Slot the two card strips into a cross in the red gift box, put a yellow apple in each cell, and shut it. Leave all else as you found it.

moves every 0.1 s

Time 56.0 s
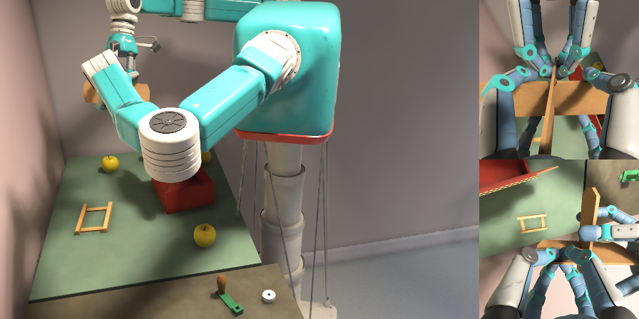C527 R422580518493592461441465427003t500492622i507500623m500508621r494500622e460542601 L424584508487552585571446544078t500546623i543500623m500455623r455500623e472569404

Lt500502500i502500500m500498500r499500500
Lt500503500i503500500m500497500r497500500
Lt500504500i505500500m500496500r496500500
Lt500506500i509500500m500494500r494500500
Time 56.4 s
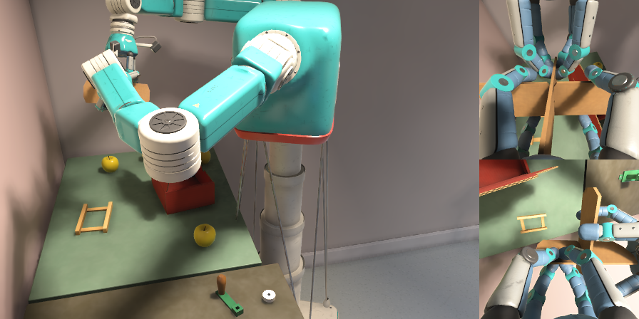C527 R422580518493592461441465427003t500492622i507500623m500508621r494500622e460542601 L424584508487552585571446544085t500550623i545500623m500452623r452500623e472569404

Lt500503500i510500500
Rt500519487i468501474r528501476 Li510500500
Ri468501474m500474479r528501476 Li509500500
Ri468501474r528502476
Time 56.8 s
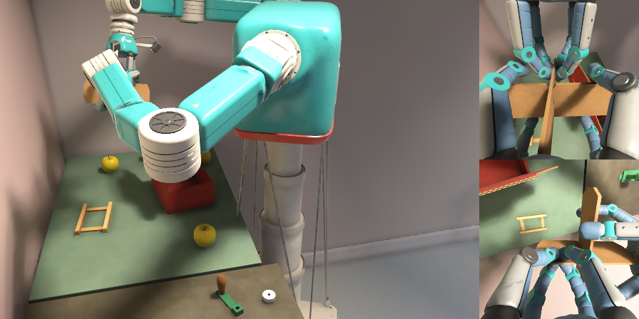C527 R422581518494592461441465427003t500492622i507500623m500508621r494500622e460543601 L425584508488552585572446544091t500552623i555500623m500448623r448500623e472569405

Ri468502474m500474478r528502476
Ri468502474m500473478r528502476 Li501500500
Ri468502474r528502476
Ri468502474r528502476 Li499500500
Ri468502474r528502476 Lt500501500m500498500r499500500
Ri468502474r528502477 Lt500506500i503500500m500494500r494500500
Ri468502474r528502477 Li504500500
Ri468502473r528502476 Lt500504500
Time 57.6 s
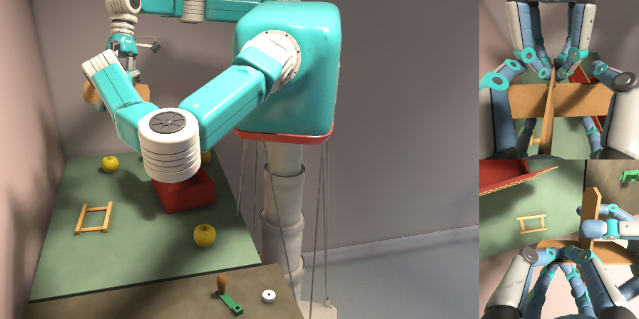C527 R422581518494592461441465427003t500492622i507500623m500508621r494500622e460543601 L425584508488552585572446544099t500556623i558500623m500444623r444500623e472569405

Rt500518487i468502473m500473477r528503476 Li501500500
Ri468503473r528503476 Li499500500
Ri468503473r528503476 Li498500500
Ri468503473r528503476
Ri468503473r528503476
Ri468503473r528503476
Ri468503474r528503477
Ri468503474r528503477
Rt500518488i468503474r528503477 L501498499
Ri468503474r528503477 L501497497
Ri468503474r528503477 L502495494
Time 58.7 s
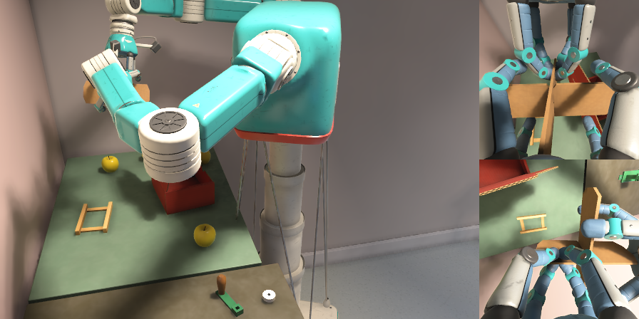C527 R422581518494592461441465427003t500492622i507500623m500508621r494500622e460543601 L425584507488552585572446543102t500557623i558500623m500443623r442500623e472569404

Ri468503474r528503477 L502493490
R501499501i468503473m500472476r528504477 L503490485
R501500502i468503473r528504477 L504487481
R500502505i468504473r528504477 L505485477
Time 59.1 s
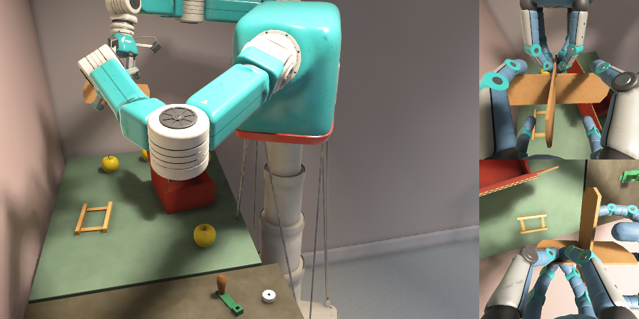C527 R422581518494592461441465427003t500492622i507500623m500508621r494500622e460543601 L425580501488552585572446544102t500557623i558500623m500443623r442500623e477566401

R500504508i468504473m500473477r528504477 L505484474499501500500t500499500i498500500m500502500r501500500
R503505511501501499500i468504473r528504477 L506491474498504501500t500491500i490500500m500510500r509500500
R508505512503503499500t500517488i468504473r528504477 L507502476497508501500t500488500i487500500m500513500r512500500
R520505514507508497500i468504473m500472476r528504477 L508518479495514502500i487500500m500513500r512500500
